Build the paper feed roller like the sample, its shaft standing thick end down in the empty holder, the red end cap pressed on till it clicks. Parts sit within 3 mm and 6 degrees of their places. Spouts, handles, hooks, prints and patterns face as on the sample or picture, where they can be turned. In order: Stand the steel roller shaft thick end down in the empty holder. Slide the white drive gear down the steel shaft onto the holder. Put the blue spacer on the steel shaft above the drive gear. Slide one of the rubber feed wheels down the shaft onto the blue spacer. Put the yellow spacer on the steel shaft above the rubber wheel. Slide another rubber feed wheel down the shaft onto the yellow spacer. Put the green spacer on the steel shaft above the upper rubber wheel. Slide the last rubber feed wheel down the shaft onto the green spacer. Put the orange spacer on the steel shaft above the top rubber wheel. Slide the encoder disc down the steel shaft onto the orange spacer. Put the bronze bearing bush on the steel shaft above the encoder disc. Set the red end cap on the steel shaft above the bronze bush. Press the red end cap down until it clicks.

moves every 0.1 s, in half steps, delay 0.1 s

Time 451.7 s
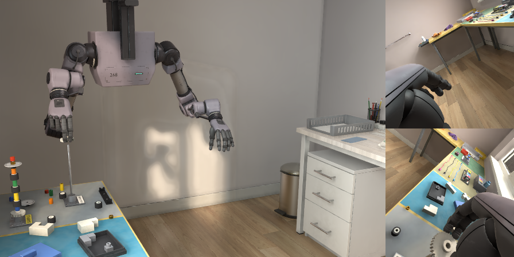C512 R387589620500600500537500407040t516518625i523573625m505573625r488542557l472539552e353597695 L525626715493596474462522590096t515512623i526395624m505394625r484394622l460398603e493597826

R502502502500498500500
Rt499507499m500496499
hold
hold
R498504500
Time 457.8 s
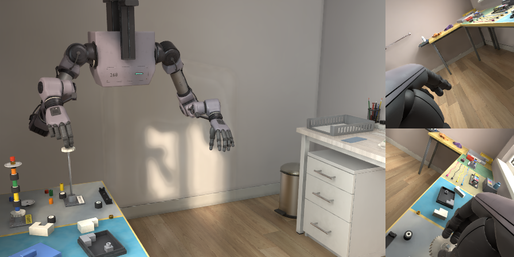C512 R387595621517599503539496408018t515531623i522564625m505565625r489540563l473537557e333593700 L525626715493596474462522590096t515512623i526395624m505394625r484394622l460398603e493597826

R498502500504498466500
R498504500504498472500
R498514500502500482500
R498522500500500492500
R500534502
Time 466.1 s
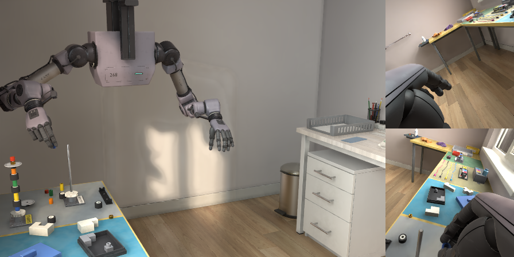C512 R378591619535594506521498402007t515534625i521556627m505556625r488541561l473538555e311578701 L524626715493596474462522590096t515512623i526395624m505394625r484394622l460398603e493597826

R544486504500512500500
R520500500
R508502500
hold
R500500500
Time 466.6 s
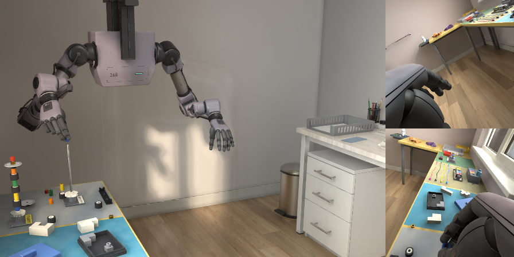C512 R386588620535593503514498401007t515534625i521556627m505556625r488541561l473538555e325588700 L525626715493596474462522590096t515512623i526395624m505394625r484394622l460398603e493597826

hold
R500502500504500496500
R498504498506500492500
R496508498506500490500
R498512498506500490500i500494498m500498500
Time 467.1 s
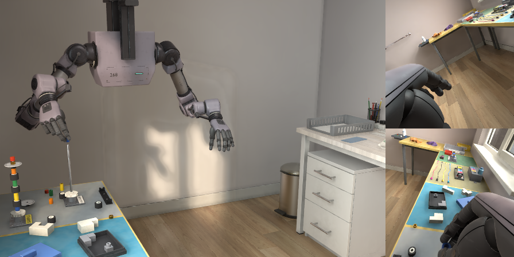C512 R386589620540592506514501401007t515534625i521556627m505556625r488541561l473538555e321586700 L525626715493596474462522590096t515512623i526395624m505394625r484394622l460398603e493597826

R500516498
R500518498
R500524500500500498500
R500534502
R500554502
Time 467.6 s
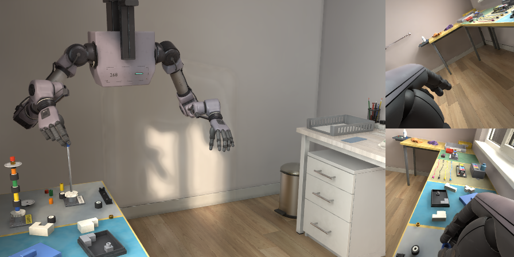C512 R386595620543590508514502401007t515534625i521556626m505556626r488541561l473538555e320587703 L525626715493596474462522590096t515512623i526395624m505394625r484394622l460398603e493597826

R500570500
R502580500
R500578500
R500580502
R500578502
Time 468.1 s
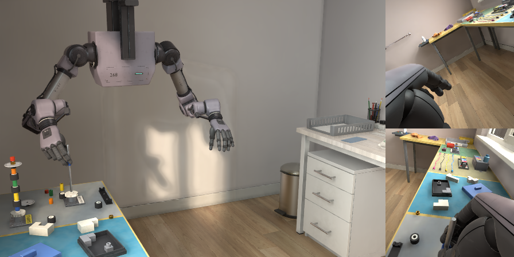C512 R386613620543590508514502401007t515534625i521556626m505556626r488541561l473538555e325594709 L525626715493596474462522590096t515512623i526395624m505394625r484394622l460398603e493597826

R500580500
R500576500
R500568500
R500556502
R500534500
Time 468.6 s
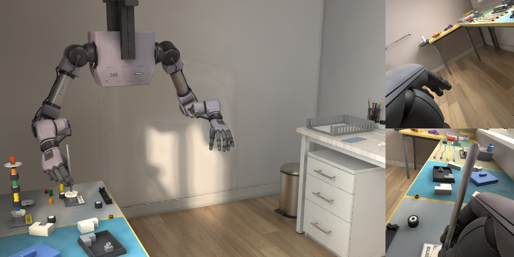C512 R386632620543590508514502401007t515534625i521556626m505556626r488541561l473538555e332600716 L525626715493596474462522590096t515512623i526395624m505394625r484394622l460398603e493597826

R500518500
R500506500
hold
hold
R500500500
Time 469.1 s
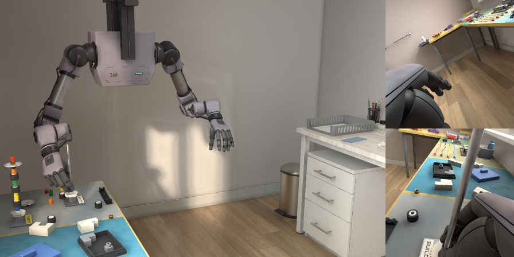C512 R386636620542590508514502401007t515534625i521556626m505556626r488541561l473538555e334601717 L525626715493596474462522590096t515512623i526395624m505394625r484394622l460398603e493597826

Rt500505499i500496499m500498499
Rt500502500i500499500m500499500
R500498500t500499500i500501500m500501500
hold
Ri500501500m500501500
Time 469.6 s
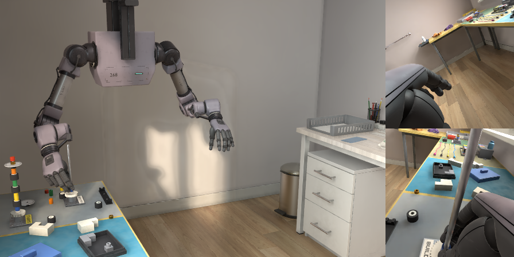C512 R386635620542590508514502401010t514532625i521557627m505557626r488541561l473538555e334601717 L525626715493596474462522590096t515512623i526395624m505394625r484394622l460398603e493597826

Rt500499500i500501500m500501500
Rt500497500i500503500m500503500
Rt500494499i501508499m500507499r500500502l500500501
Rt501493499i501509499m500509499r500499503l500499503
Rt501496499m500506499r500499504l500499503
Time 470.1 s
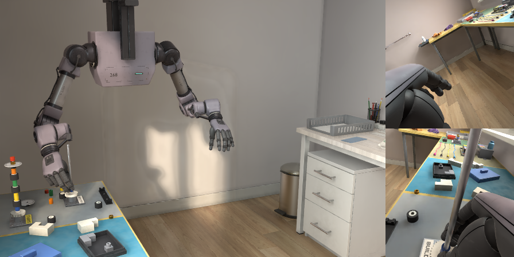C512 R386635620542590508514502401019t514528625i522562626m505562626r489541562l473538556e334601717 L525626715493596474462522590096t515512623i526395624m505394625r484394622l460398603e493597826

Rt501500500i500503500r500499503l500499503
R498496500t500501500i500501500m500501500r500500502
R492484498t500497500i500504500m500505500l500500501
R484468496500504500500t500493500i501507500m500508500r500500501
R476452494500512500500t500493500i501507500m500507500
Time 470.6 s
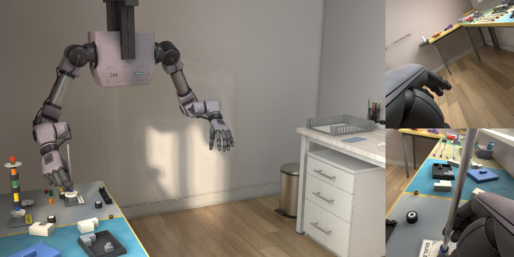C512 R385633620543590508514502401029t515525624i522569626m505569625r489540565l473537559e333601717 L525626715493596474462522590096t515512623i526395624m505394625r484394622l460398603e493597826

R474446490500522500500
R474444480500530502500
R476448470500536502500
R480450462500538500500
R482454454500538500500
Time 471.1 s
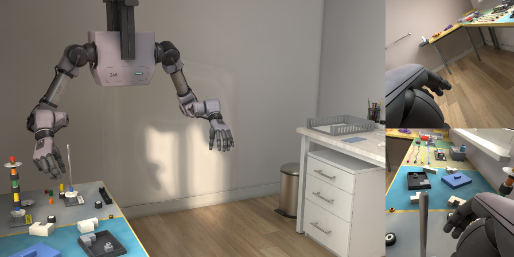C512 R378618613543590496486502401041t515519624i523575626m505575625r489540566l473537559e329597713 L525626715493596474462522590096t515512623i526395624m505394625r484394622l460398603e493597826

R486458448500536500500
R490460442498536502500
R494464440500538502500
R498466438500538502500
R504468438500536502500
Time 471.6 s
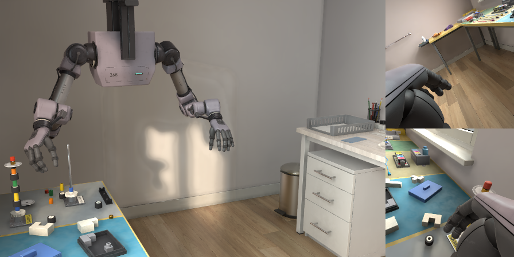C512 R375608597538591482453502412041t515519624i523575626m505575625r489540566l473537559e345598700 L525626715493596474462522590096t515512623i526395624m505394625r484394622l460398603e493597826

R510470440498536502500
R516474442498536500500
R522478446500538500500
R526480450500538502500
R534484458500538502500
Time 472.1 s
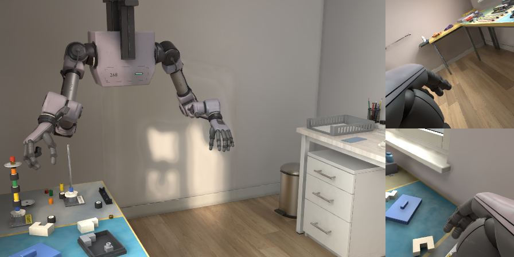C512 R378601583531590471429502430041t515519624i523575626m505575625r489540566l473537559e363594689 L525626715493596474462522590096t515512623i526395624m505394625r484394622l460398603e493597826

R540494470500536500500
R548502482498536500500
R554510494498536502500
R558520510498536502500
R564532530498538500500
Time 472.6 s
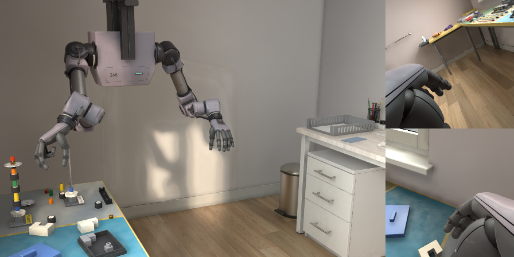C512 R391602578518590461408501460041t515519624i523575626m505575625r489540566l473537559e388585683 L525626715493596474462522590096t515512623i526395624m505394625r484394622l460398603e493597826

R564546548498536500500
R562556558498532500500
R556564566500528500500
R547568570500526500500
R541572572498522500500
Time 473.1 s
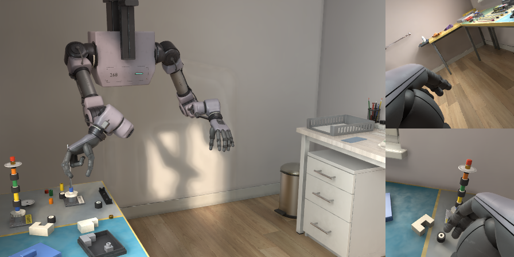C512 R405614591507590456401500486041t515519624i523575626m505575625r489540566l473537559e399586690 L525626715493596474462522590096t515512623i526395624m505394625r484394622l460398603e493597826

R537574574498520500500
R531572572498520500500
R527572568498522500500
R520562556498520500500
R512540534498516500500
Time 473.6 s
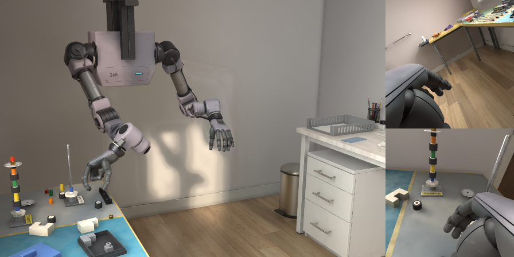C512 R414635611497588454400500507041t515519624i523575626m505575625r489540566l473537559e407592705 L525626715493596474462522590096t515512623i526395624m505394625r484394622l460398603e493597826

R506522516500512500500
hold
R500502500
hold
hold
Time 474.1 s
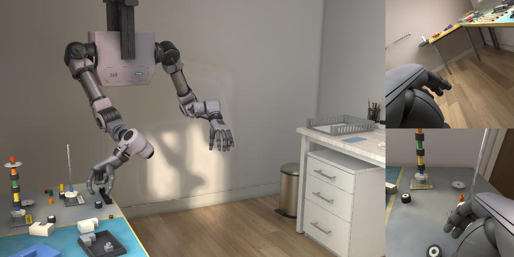C512 R415638614494588454401500512041t515519624i523575626m505575625r489540566l473537559e408591705 L525626715493596474462522590096t515512623i526395624m505394625r484394622l460398603e493597826

R498506496t500501500i500498500m500499500
R498516490
R498526486
R500530484
R500526486
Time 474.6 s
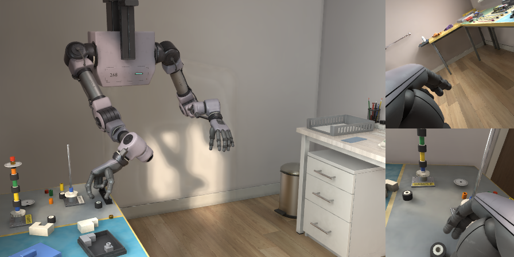C512 R414642611494588454401500512038t515520624i523573626m505574625r489540566l473537559e407589701 L525626715493596474462522590096t515512623i526395624m505394625r484394622l460398603e493597826

R498520488t500501500i500497500m500498500
R498516492t500504500i499494500m500495500
R498512494i499494500m500495500
R500506496t500504500i499494500m500495500
Rt500504500i499494500m500495500
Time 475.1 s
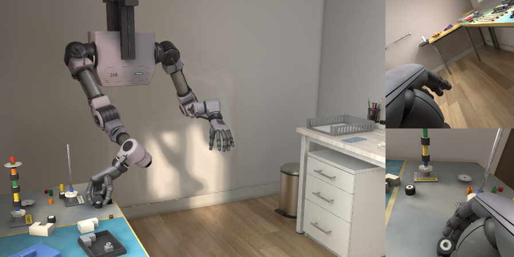C512 R414646609494588454401500512030t515523624i522567626m505569625r489540566l473537559e407588698 L525626715493596474462522590096t515512623i526395624m505394625r484394622l460398603e493597826

Ri499494499m500495500
Rt500504500i499493499m500495500
Rt500501500i500499500m500495500
Rt500499500m500495500
Rt500504499i500498499m500499499
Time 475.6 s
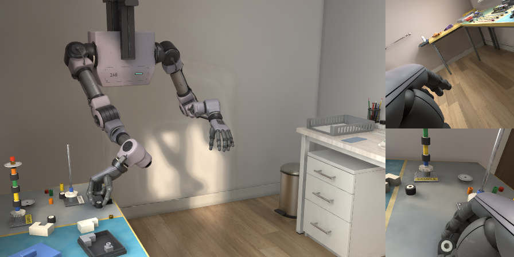C512 R414646609494588454401500512022t515525625i522562626m505562626r489540566l473537559e407587698 L525626715493596474462522590096t515512623i526395624m505394625r484394622l460398603e493597826

Rt500509498i500495498m500498498r500500498l500500499
Rt501514497i500494498m500497498r500500497l500500497
Rm500495498
R500498500r500500497l500500497
R500486500r500500497l500500498
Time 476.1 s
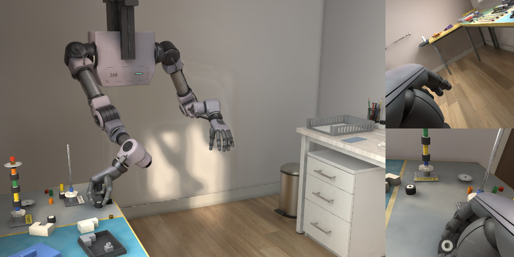C512 R414646609494589454401500512019t515527624i522561625m505562625r489540563l473537557e407587698 L525626715493596474462522590096t515512623i526395624m505394625r484394622l460398603e493597826

R498472498500498500500l500500498
R484452488500490500500r500500497l500500498
R470434476502480502500
R466420468502474502500r500501497l500501498
R472410466502472502500
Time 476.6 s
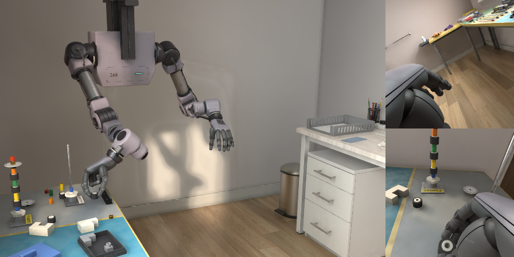C512 R410632605500589454400500500019t515527624i522561625m505562625r488540558l473538553e403591701 L525626715493596474462522590096t515512623i526395624m505394625r484394622l460398603e493597826

R482402474502472502500
R492400486502474502500r500501499l500501499
R494398500500474502500
R492396510500472502500
R484404526502472502500r500501499l500501499
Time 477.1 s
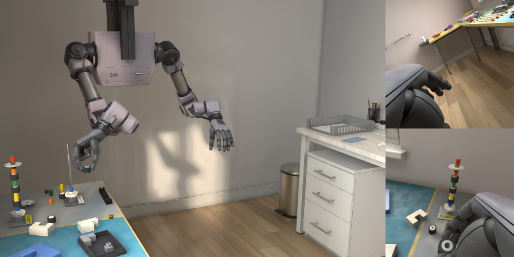C512 R407608602509590456403499477019t515527624i522561625m505562625r488542557l473539552e402592701 L525626715493596474462522590096t515512623i526395624m505394625r484394622l460398603e493597826

R474410538502468502500
R458428550502466502500
R442446558502466502500
R428468555502468502500
R426486547502472502500
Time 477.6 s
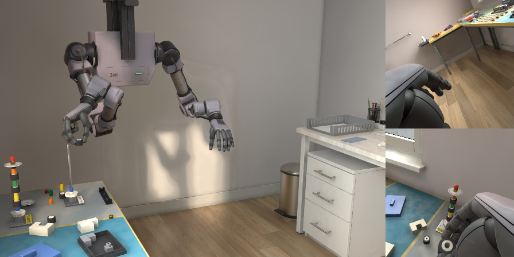C512 R397589614520590462414498450019t515527624i522561625m505562625r488543556l472540551e398597706 L525626715493596474462522590096t515512623i526395624m505394625r484394622l460398603e493597826

R442496534502480502500
R462500520502488502500
R482502508500494500500
hold
hold
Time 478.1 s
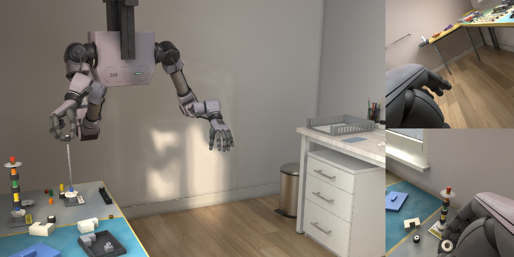C512 R386588620524591466422498438019t515527624i522561625m505562625r488543556l472540551e382603709 L525626715493596474462522590096t515512623i526395624m505394625r484394622l460398603e493597826

hold
R500502498502502496500t502514497i499492498m500494498
R500506498504500494500t503524492i499488496m500489495r500500501l500500501
R500510498502500494500t504530489i499484494m500486494
R500514500502500496500
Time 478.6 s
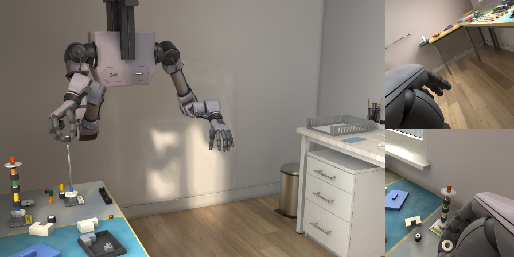C512 R386589620527591467421501438018t515528624i522561625m505562625r488543556l472540551e381603708 L525626715493596474462522590096t515512623i526395624m505394625r484394622l460398603e493597826

R500516500t504530488i499482493m500485493r500500499l500500499
R500518500500500498500
R500520500t503523492i499486495m500489495
R500524502t502521494i499487496m500489496
R502528502t502524492i499485495m500488496
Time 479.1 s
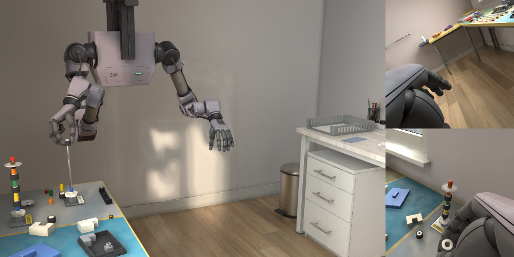C512 R386593620529590467421502438018t516529624i522561625m505561625r488543556l472540551e379604710 L525626715493596474462522590096t515512623i526395624m505394625r484394622l460398603e493597826

R502530502t501527490i499483494m500488495
Rt501531488i499482493m500488495
R502522504i499483494m500487495
hold
hold
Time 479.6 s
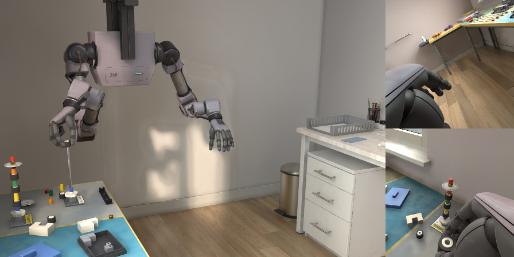C512 R386594619529590466421502438017t518528624i522560626m505560624r488543556l472540551e378605712 L525626715493596474462522590096t515512623i526395624m505394625r484394622l460398603e493597826

R502532506
R504548506
R504566508
R502570506t503528489i498480492
R500566502t502518493i499489496m500489495
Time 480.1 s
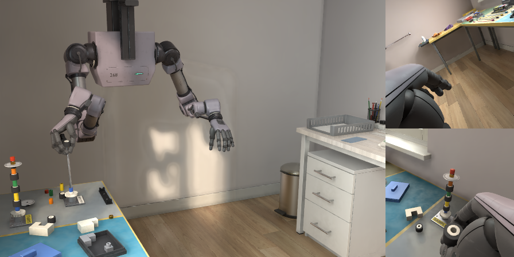C512 R386605620529590467421502438000t518542621i521550622m505554622r488543556l472540551e376607718 L525626715493596474462522590096t515512623i526395624m505394625r484394622l460398603e493597826

R500570502t500515494m500488495
R498572506t500518492i499490496m500491497
R498572508t500520491i499489495
R498572508i499488495m500491496
R498572508i499487495m500490496
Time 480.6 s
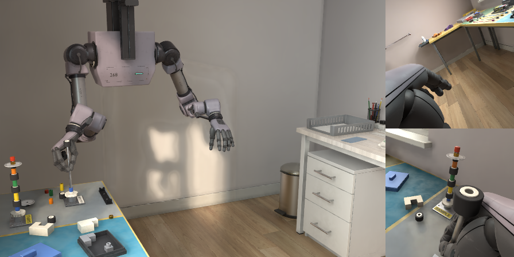C512 R387620620529590467421502438000t519543621i521552624m505553623r488543556l472540551e373609724 L525626715493596474462522590096t515512623i526395624m505394625r484394622l460398603e493597826

R498572508t500520490i499486494m500489495
R496570510t500521490
R496556510i499486494m500489495
R496540510
R496530510
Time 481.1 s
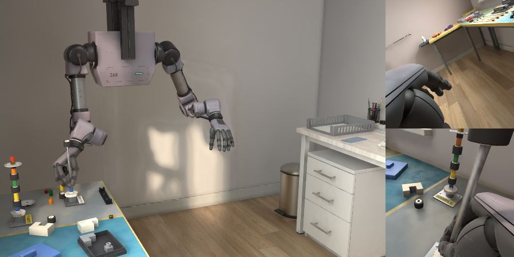C512 R387633619528590466421502438000t520542622i521551624m505551622r488543556l472540551e371610728 L525626715493596474462522590096t515512623i526395624m505394625r484394622l460398603e493597826

R498530512
hold
R500528516
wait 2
R500514508t499512495i499493497m500496499
R498502502t500501500i500499500m500499500
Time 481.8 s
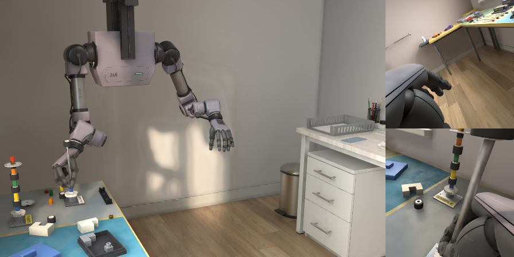C512 R386634619528590466421501438000t520541622i521551624m505549620r488543556l472540551e371610728 L525626714493596473462522590096t515512623i526395624m505394625r484394622l460398603e493597826

R498500500t500499500i500501500m500501500
hold
Rt499500499i500501499m500501500
Rt499500499m500502500
Rt499496500i500505500m500506501r500500501
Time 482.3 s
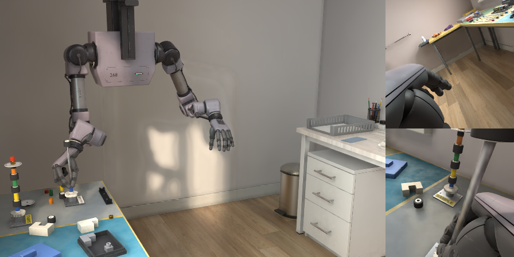C512 R386634619528590467421503438000t520538622i521552624m505550619r488543556l472540551e371609727 L525626715493596474462522590096t515512623i526395624m505394625r484394622l460398603e493597826

Rt497489501i501513501m500515504r500498505l500499504
Rt495482502i501515501m500517505r500497506
Rt495484501i501514501m500515504r500498507l500499504
Rt498492501r500499505l500499505
Rt499499500i500505500r500500504
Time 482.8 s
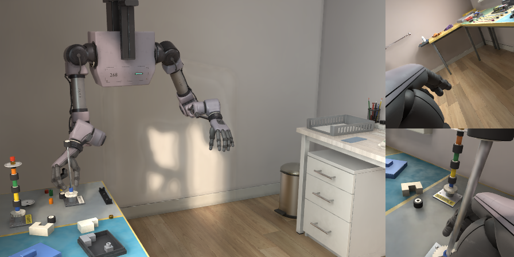C512 R386634619529590467421503438035t515520624i523570625m505570625r489540564l473538556e371609727 L525626715493596474462522590096t515512623i526395624m505394625r484394622l460398603e493597826

Ri500502500l500499503
R498492502
R494480506r500500501l500500501
R486460514498494500500
R476438524496486498500t501508499i500496499m500497499r500500499l500500499
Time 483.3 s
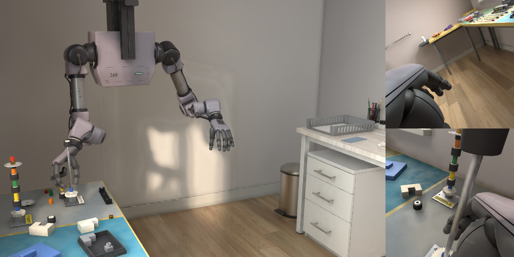C512 R385631620529590467422502438036t515521624i523572625m505571625r489540566l473538559e370609727 L525626715493596474462522590096t515512623i526395624m505394625r484394622l460398603e493597826

R462424528494478496500t500501500i500498500m500499500r500501500l500500501
R452412526492472496500t500503500i500496500m500496500r500500501l500500501
R450408512494468498500t500502501i500497501m500497501r500500501l500500501
R454408496498468500500i500496500m500496500
R468406482502468508500t500503500i500495500m500496500
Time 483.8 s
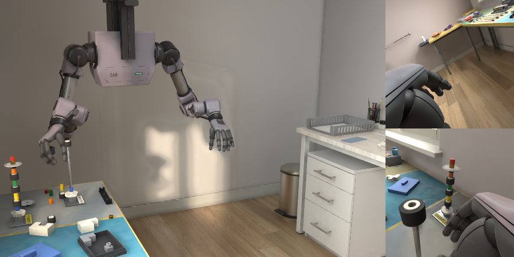C512 R374607624539588471440500420026t515526624i522567626m505567625r489540566l473538560e339604724 L525626715493596474462522590096t515512623i526395624m505394625r484394622l460398603e493597826

R486404472506470516500t500505500i499494500m500495500
R512418470510476522500
R536436476512482528500t500504500i500495500m500496500
R554460488512488530500t500504500m500496500
R562478500512490532500i500499500m500499500
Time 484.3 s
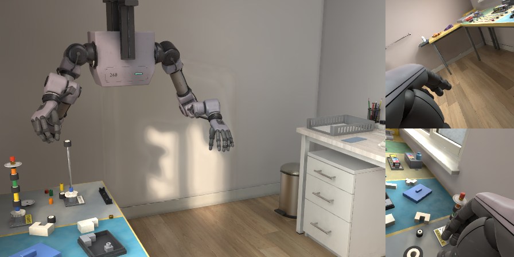C512 R377588619524596485458497410013t515532624i522559626m505560625r489540566l473538560e352600702 L525626715494596474462522590096t515512623i526395624m505394625r484394622l460398603e493597826

R556492506514494532500t500508498i500495499m500497499r500500498l500500499
R546502508514496532500t500501500i500499500m500499500r500500499
R532506506510496528500t500502499i500498499
R518508504506498520500t501507498i500497499m500496499r500500499l500500498
R506506502504500512500t500499500i500502500m500500501r500500501l500500501
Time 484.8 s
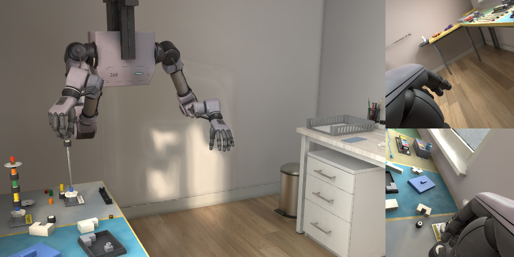C512 R386587621501600495463496407006t515536623i521557625m505559625r489540565l473538559e381599700 L525626715494596474462522590096t515512623i526395624m505394625r484394622l460398603e493597826

R502504500502500504500m500501501l500500501
Rt499495502i500503501m500502501
R500500500
hold
R500502500500500498500
R498508502498500496500
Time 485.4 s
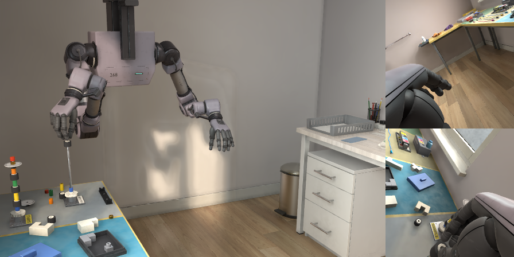C512 R387588621498600496463496407009t515535625i521559625m505558626r489540566l473538560e384598700 L525626715493596474462522590096t515512623i526395624m505394625r484394622l460398603e493597826

R498514502498500496500
R498514504498500496500
R500514502
R500520504
R502524506t500501500
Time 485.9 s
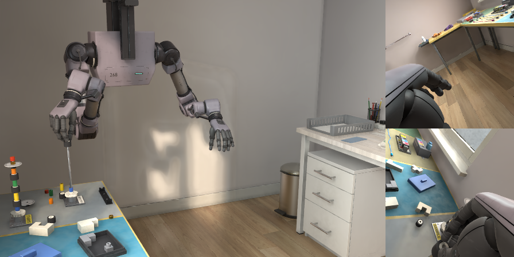C512 R386590621501600494463495407008t515535624i521559625m505558625r489540566l473538560e382600702 L525626715493596474462522590096t515512623i526395624m505394625r484394622l460398603e493597826

R502530506
R502534506
R502538504
R502538506
R502540506
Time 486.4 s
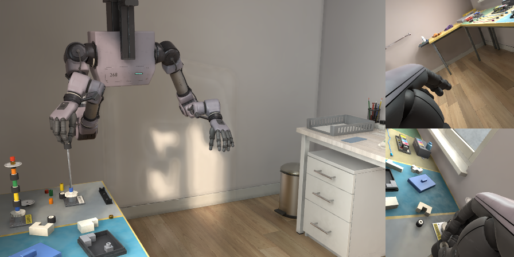C512 R386592621501600493463494407008t515536624i521559625m505558625r489540566l473538560e381601705 L525626715493596474462522590096t515512623i526395624m505394625r484394622l460398603e493597826

R502536508m500501501
Ri500499500
hold
hold
R500512504
R498500500502500498500t500499500i500499499
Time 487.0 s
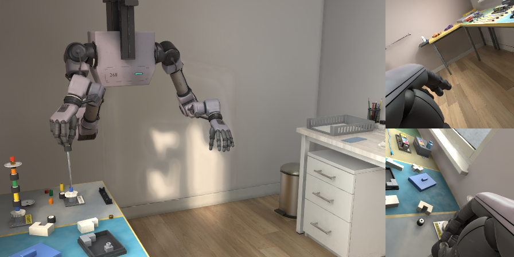C512 R386594621501600493463494407008t515535624i521559626m505558625r489540566l473538560e381602705 L525626715493596474462522590096t515512623i526395624m505394625r484394622l460398603e493597826

R498496500494500490500
R498496500484498484500m500501501
R496498502478496478500i500501501
R496500504476496474500t500501500m500499500
R496500504474496472500m500499499
